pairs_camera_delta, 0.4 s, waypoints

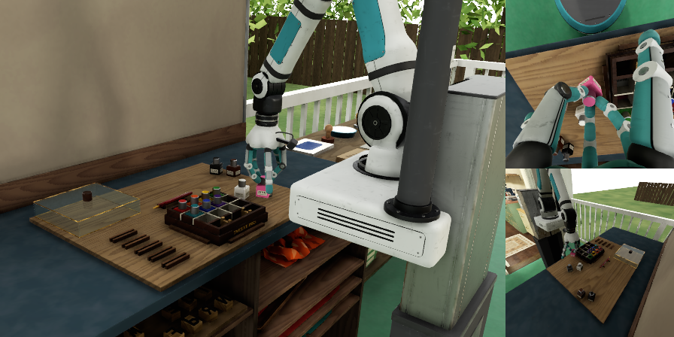R 30 24 1340, -4 95 32, -98 -10 18, 17, tips 0 -17 147, 101 -33 139, 10 13 147, -9 14 147, -100 -32 139. Base. Camera 560, 4 -95 -32

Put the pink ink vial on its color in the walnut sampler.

position x=-76 y=-1 z=-22 rotation rx=-0.9 ry=+19.8 rz=+6.0 grip=-15 thumb thumb_x=+0 thumb_y=+8 thumb_z=-4 index index_x=-4 index_y=+1 index_z=+3 middle middle_x=-4 middle_y=-5 middle_z=-3 ring ring_x=+4 ring_y=-7 ring_z=-4 little little_x=+6 little_y=+2 little_z=+4 | base forward=+0 left=+0 turn_left=+0.0
